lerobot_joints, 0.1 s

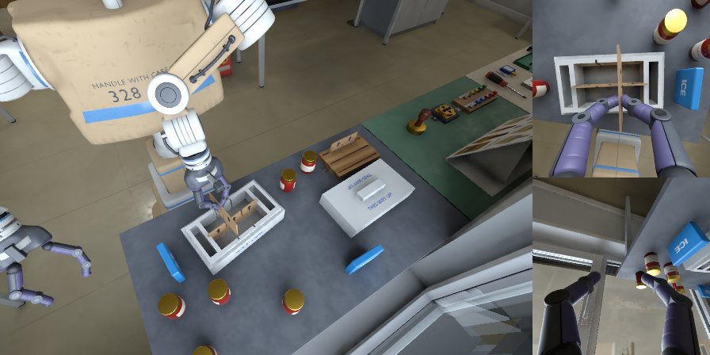R joints 90 68 -83 126 -69 -20 39, 440 -329 174, 55 15 -82, -26 96 0, 60, tips 0 -39 146, 0 38 146. L joints 118 -12 -117 87 -64 14 -70, 413 23 156, 25 5 -97, 18 -98 -1, 0, tips 0 5 145, 0 -8 146. Torso joints 518. Base. Camera 750 -44 741, -49 31 -82, 51 86 2
{"right_j1.pos": 90.1, "right_j2.pos": 67.9, "right_j3.pos": -83.0, "right_j4.pos": 126.4, "right_j5.pos": -68.8, "right_j6.pos": -20.2, "right_j7.pos": 39.0, "right_grip.pos": 47, "right_thumb_x.pos": 0.0, "right_thumb_y.pos": -38.6, "right_thumb_z.pos": 145.8, "right_index_x.pos": 0.0, "right_index_y.pos": 37.9, "right_index_z.pos": 146.5, "left_j1.pos": 117.9, "left_j2.pos": -12.5, "left_j3.pos": -116.7, "left_j4.pos": 87.0, "left_j5.pos": -64.1, "left_j6.pos": 14.0, "left_j7.pos": -70.5, "left_grip.pos": 0, "left_thumb_x.pos": 0.0, "left_thumb_y.pos": 4.8, "left_thumb_z.pos": 145.0, "left_index_x.pos": 0.0, "left_index_y.pos": -7.9, "left_index_z.pos": 145.8, "t1.pos": 517.9, "forward.pos": 0.0, "left.pos": 0.0, "turn_left.pos": 0.0}

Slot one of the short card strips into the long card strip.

{"right_j1.pos": 90.1, "right_j2.pos": 67.9, "right_j3.pos": -82.9, "right_j4.pos": 126.4, "right_j5.pos": -68.8, "right_j6.pos": -20.1, "right_j7.pos": 38.9, "right_grip.pos": 48, "right_thumb_x.pos": 0.0, "right_thumb_y.pos": -38.8, "right_thumb_z.pos": 145.9, "right_index_x.pos": 0.0, "right_index_y.pos": 38.2, "right_index_z.pos": 146.5, "left_j1.pos": 117.1, "left_j2.pos": -12.4, "left_j3.pos": -117.0, "left_j4.pos": 87.6, "left_j5.pos": -63.6, "left_j6.pos": 12.7, "left_j7.pos": -70.1, "left_grip.pos": 0, "left_thumb_x.pos": 0.0, "left_thumb_y.pos": -18.3, "left_thumb_z.pos": 129.7, "left_index_x.pos": 0.0, "left_index_y.pos": 26.9, "left_index_z.pos": 122.0, "t1.pos": 517.9, "forward.pos": 0.1, "left.pos": 0.0, "turn_left.pos": 0.0}
